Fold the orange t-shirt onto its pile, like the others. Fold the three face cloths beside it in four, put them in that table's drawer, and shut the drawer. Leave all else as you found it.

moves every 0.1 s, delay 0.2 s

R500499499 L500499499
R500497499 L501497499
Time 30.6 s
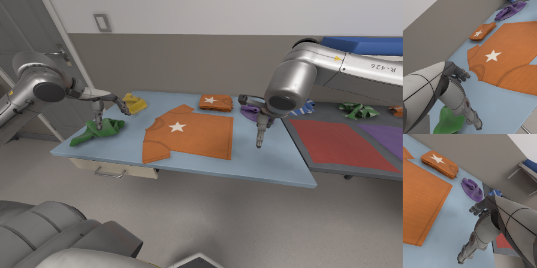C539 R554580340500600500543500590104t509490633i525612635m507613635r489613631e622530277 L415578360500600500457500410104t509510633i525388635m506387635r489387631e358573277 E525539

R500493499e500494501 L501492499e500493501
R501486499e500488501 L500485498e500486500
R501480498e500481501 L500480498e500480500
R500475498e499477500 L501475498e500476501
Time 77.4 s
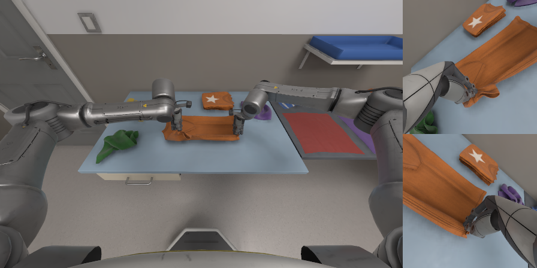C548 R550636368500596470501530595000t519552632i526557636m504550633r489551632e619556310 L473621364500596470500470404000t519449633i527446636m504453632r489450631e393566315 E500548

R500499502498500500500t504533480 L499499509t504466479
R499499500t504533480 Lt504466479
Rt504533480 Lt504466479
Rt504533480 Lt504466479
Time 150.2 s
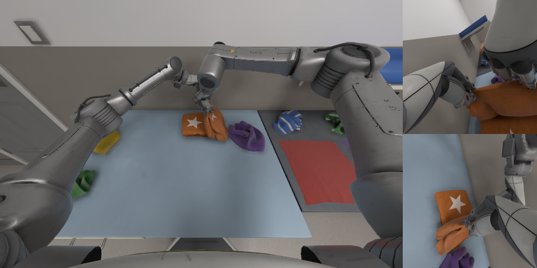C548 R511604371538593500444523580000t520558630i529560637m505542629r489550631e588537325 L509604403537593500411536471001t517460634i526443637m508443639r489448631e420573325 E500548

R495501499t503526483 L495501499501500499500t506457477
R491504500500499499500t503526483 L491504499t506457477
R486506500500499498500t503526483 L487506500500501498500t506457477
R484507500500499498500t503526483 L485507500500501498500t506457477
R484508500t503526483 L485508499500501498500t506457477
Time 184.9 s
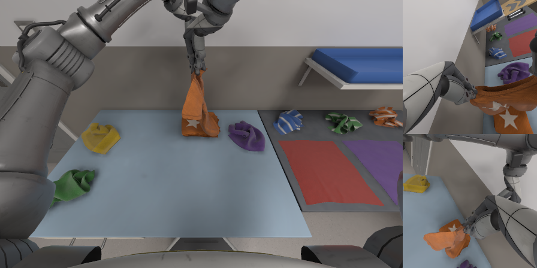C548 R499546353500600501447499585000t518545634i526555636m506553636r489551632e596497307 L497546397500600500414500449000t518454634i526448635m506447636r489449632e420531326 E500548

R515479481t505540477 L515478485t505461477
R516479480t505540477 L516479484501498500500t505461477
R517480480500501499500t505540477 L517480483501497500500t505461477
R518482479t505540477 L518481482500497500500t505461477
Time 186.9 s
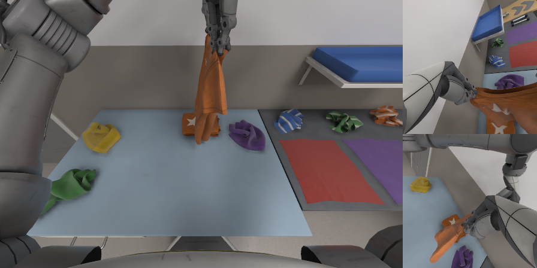C548 R513528337500600500450500586000t518545634i526555636m506553636r489551632e608489291 L511528381499600499418499443000t518453634i526448635m506447636r489449632e425519323 E500548

Rt505540477 Lt505461477 B450534500
Rt505540477 Lt505461477 B449535500
Rt505540477 Lt505461477 B451533501
Rt505540477 Lt505461477 B456529501
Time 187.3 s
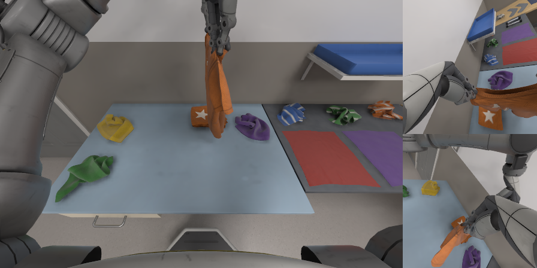C548 R512527337501600501450499586000t518545634i526555636m506553637r489551632e609489293 L511527381500600499418500443000t518453634i526448635m506447636r489449632e426519325 E500548

Rt505540477 Lt505461477 B465523500
Rt505540477 Lt505461477 B476517500
Rt505540477 Lt505461477 B488509500
Rt505540477 Lt505461477
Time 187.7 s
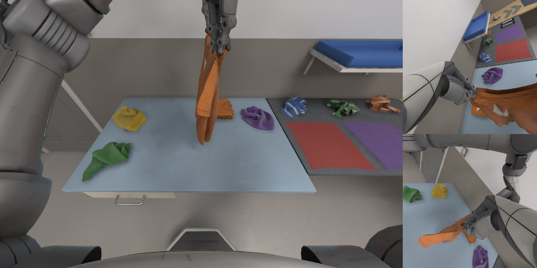C548 R513527338501600501450499586000t518545634i526555636m506553637r489551632e609490294 L511527382500600499418500443000t518453634i526448635m506447636r489449632e427519325 E500548

Rt505540477 Lt505461477
Rt505540477 Lt505461477
Rt505540477 Lt505461477
Rt505540477 Lt505461477
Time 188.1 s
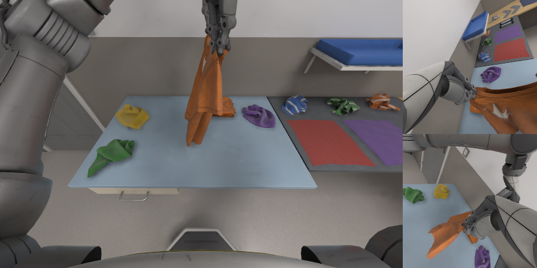C548 R513528338500600501450500586000t518545634i526555636m506553637r489551632e609490293 L511528382500600499418499443000t518453634i526448635m506447636r489449632e427519325 E500548

Rt505540477 Lt505461477
Rt505540477 Lt505461477
Rt505540477 Lt505461477
Rt505540477 Lt505461477
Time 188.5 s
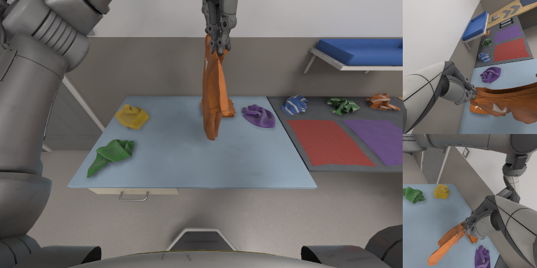C548 R513527337500600501450499586000t518545634i526555636m506553637r489551632e609489293 L511527381500600499418500443000t518453634i526448635m506447636r489449632e426519325 E500548

Rt505540477 Lt505461477
R499499498500500500500t505540477 L499498498t505461477
R499499498t505540477 L499499498t505461477
Rt505540477 L499500500500500500500t505461477
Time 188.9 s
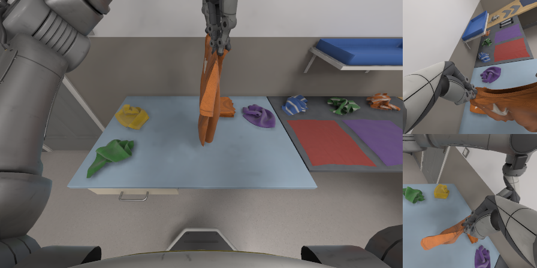C548 R513528337500600501450499586000t518545634i526555636m506553636r489551632e609489293 L511528381500600499418499443000t518453634i526448635m506447636r489449632e426519325 E500548

Rt505540477 L499500501t505461477
Rt505540477 Lt505461477
Rt505540477 Lt505461477
Rt505540477 Lt505461477
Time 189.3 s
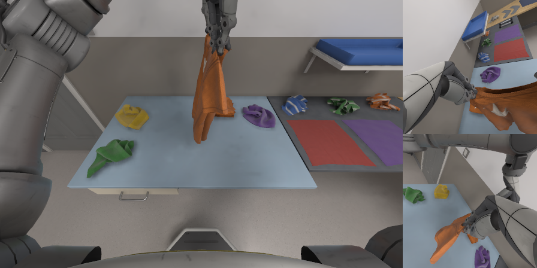C548 R513528338500600501449499586000t518545634i526555636m506553636r489551632e609490293 L511527381500600499418499443000t518453634i526448635m506447636r489449632e426519325 E500548

Rt505540477 Lt505461477
Rt505540477 Lt505461477
Rt505540477 Lt505461477
Rt505540477 Lt505461477
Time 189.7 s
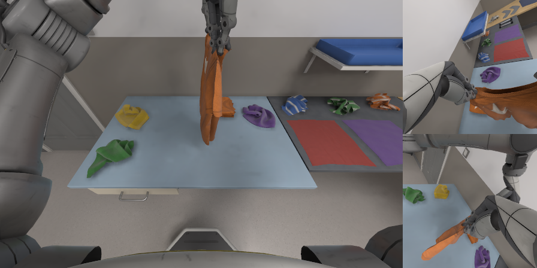C548 R513527338500600501449499586000t518545634i526555636m506553636r489551632e609490293 L511527381500600499418499443000t518453634i526448635m506447636r489449632e426519325 E500548

Rt505540477 Lt505461477
Rt505540477 Lt505461477
Rt505540477 Lt505461477
Rt505540477 Lt505461477
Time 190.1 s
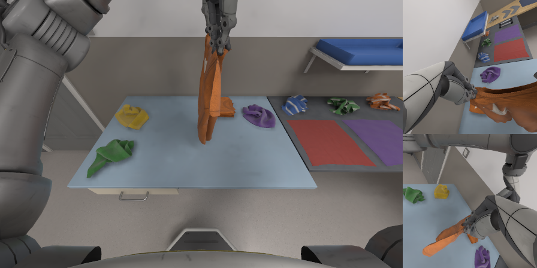C548 R513527338500600501449499586000t518545634i526555636m506553636r489551632e609490293 L511527381500600499418499443000t518453634i526448635m506447636r489449632e426519325 E500548

Rt505540477 Lt505461477
Rt505540477 Lt505461477
Rt505540477 Lt505461477
Rt505540477 Lt505461477
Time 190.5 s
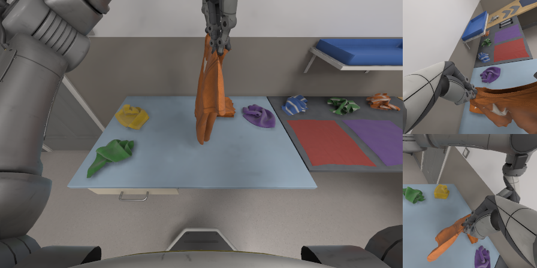C548 R513527338500600501449499586000t518545634i526555636m506553636r489551632e609490293 L511527381500600499418499443000t518453634i526448635m506447636r489449632e426519325 E500548

Rt505540477 Lt505461477
Rt505540477 Lt505461477
Rt505540477 Lt505461477
Rt505540477 Lt505461477
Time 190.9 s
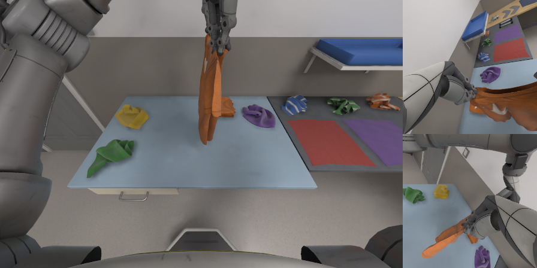C548 R513527338500600501449499586000t518545634i526555636m506553636r489551632e609490293 L511527381500600499418499443000t518453634i526448635m506447636r489449632e426519325 E500548

Rt505540477 Lt505461477
Rt505540477 Lt505461477
Rt505540477 Lt505461477
Rt505540477 Lt505461477
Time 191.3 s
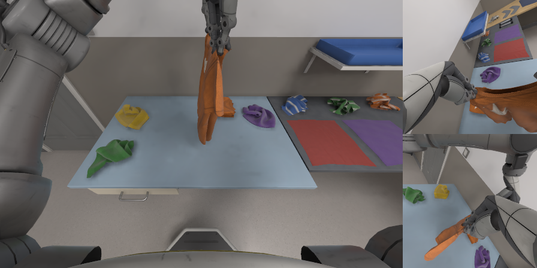C548 R513527338500600501449499586000t518545634i526555636m506553636r489551632e609490293 L511527381500600499418499443000t518453634i526448635m506447636r489449632e426519325 E500548

Rt505540477 Lt505461477
Rt505540477 Lt505461477
Rt505540477 Lt505461477
Rt505540477 Lt505461477
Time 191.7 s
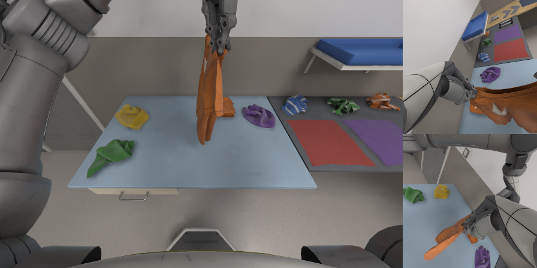C548 R513527338500600501449499586000t518545634i526555636m506553636r489551632e609490293 L511527381500600499418499443000t518453634i526448635m506447636r489449632e426519325 E500548

Rt505540477 Lt505461477
Rt505540477 Lt505461477
Rt505540477 Lt505461477
Rt505540477 Lt505461477
Rt505540477 Lt505461477
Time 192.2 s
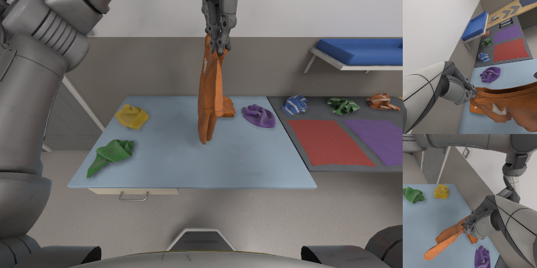C548 R513527338500600501449499586000t518545634i526555636m506553636r489551632e609490293 L511527381500600499418499443000t518453634i526448635m506447636r489449632e426519325 E500548

Rt505540477 Lt505461477
Rt505540477 Lt505461477
Rt505540477 Lt505461477
Rt505540477 Lt505461477
R504500498t505540477 L503500499t505461477
R511500497t505540477 L511500498t505461477
R520500496500501500500t505540477 L520500497t505461477
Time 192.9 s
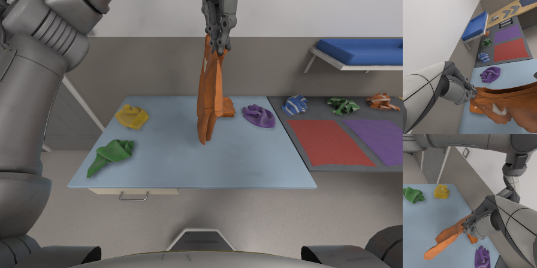C548 R513527338500600501449499586000t518545634i526555636m506553636r489551632e609490293 L511527381500600499418499443000t518453634i526448635m506447636r489449632e426519325 E500548

R529500495t505540477 L528500495t505461477
R534500495t505540477 L533500494501500500500t505461477
R534500495499502500500t505540477 L534500495t505461477
R533501495t505540477e523509482 L532501496t505461477
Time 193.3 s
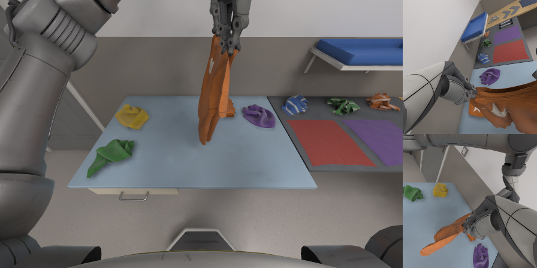C548 R520528337500600501450499587000t518545634i526555636m506553636r489551632e615492289 L518528380500600498418499443000t518453634i526448635m506447636r489449632e432518325 E500548

R531501496t505540477 L531501496t505461477
R531501496t505540477 L530501496t505461477
R531502497499502500500t505540477 L530501496t505461477
R531502497t505540477 L531502497t505461477
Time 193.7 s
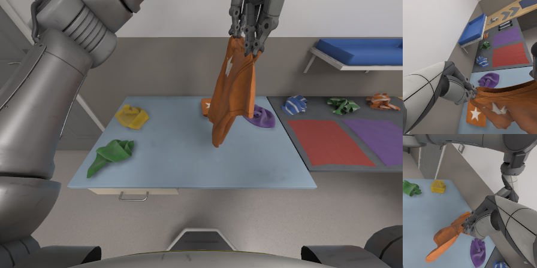C548 R534528336500600501451499587000t518545634i526555636m506553636r489551632e625496281 L532528378500600499418499443000t518453634i526448635m506447636r489449632e443517326 E500548

R531501498t505540477 L531501498t505461477
R532502498500501498500t505540477 L531503499502499499500t505461477
R534505498500502497500t505540477 L532505500502499497500t505461477e529500496
R534509498500502496500t505540477 L534508500501500496500t505461477
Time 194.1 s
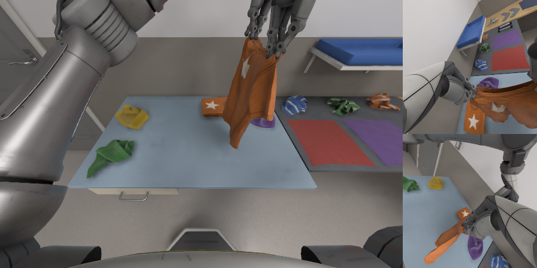C548 R549529335499600501453499588000t518545634i526555636m506553636r489551632e635503272 L547529377500600499418499443000t518453634i526448635m506447636r489449632e457516324 E500548

R535512499500502495500t505540477e513509480 L534511500500500496500t505461477
R531515499499502495500t505540477 L530515500501500496500t505461477
R523517499499502496500t505540477 L522517500501500495500t505461477
R511521499500502495500t505540477 L511522500501500494500t505461477
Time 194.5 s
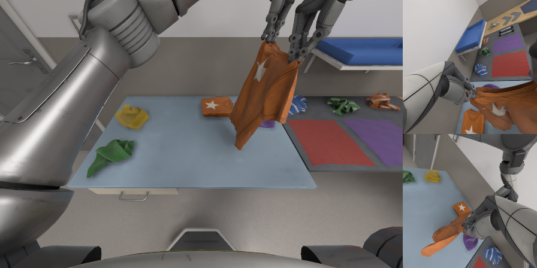C548 R564533335505600501455502589000t518545634i526555636m506553636r489551632e641507263 L562533377504600499418503443000t518453634i526448635m506447636r489449632e468518323 E500548

R500526499500501493500t505540477 L500527500501500493500t505461477
R493530499500501492500t505540477 L491530500501501493500t505461477
R489531499500501493500t505540477 L487531500500501494500t505461477
R486529498500500495500t505540477 L485529500500501495500t505461477
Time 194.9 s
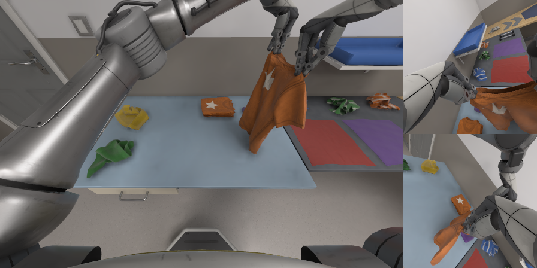C548 R568541335511599500456504590000t518546634i526555636m506553636r489551632e641508263 L566541377511599500418509443000t518453634i526448635m506447636r489449632e465525326 E500548

R483527497500500496500t505540477e492498517 L483526499500501496500t505461477e474524507
R479524498500500497500t505540477e489496520 L478524500500502497500t505461477
R474522498500500497500t505540477 L473522500500502497500t505461477
R471521499t505540477 L470521500501501497500t505461477
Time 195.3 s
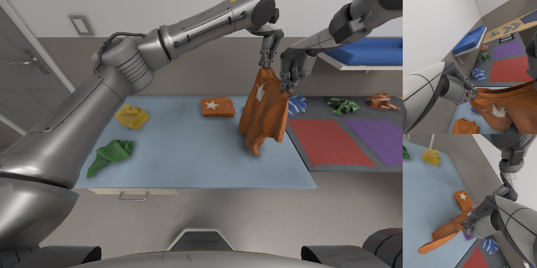C548 R563554335519598500457508590000t518546634i526556636m506553636r489551632e638507270 L561554376519598500418516445000t518453634i526448635m506447636r489449632e451538330 E500548

R470521499500500498500t505540477 L469521500501501498500t505461477
R471521498500501497500t505540477 L470520500500501498500t505461477
R472521497t505540477 L471520500500501498500t505461477
R472520498500500498500t505540477 L471521500500501498500t505461477
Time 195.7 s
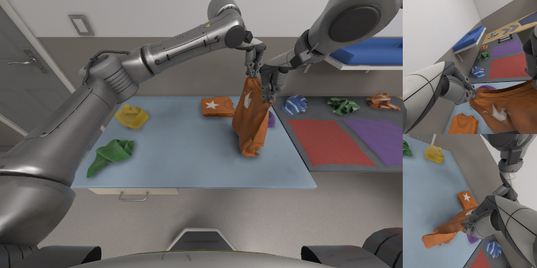C548 R552563335522597500457510590000t518546634i526556636m506553636r489551632e631505282 L549563377523597500418519447000t518453634i526448635m506447636r489449632e437547331 E500548

R472521498500500498500t505540477e474497530 L472521500500501498500t505461477
R472521498500500498500t505540477 L472520500500501498500t505461477
R473521498500500498500t505540477 L472520500500502498500t505461477
R473521498500500498500t505539477 L472521500t505461477
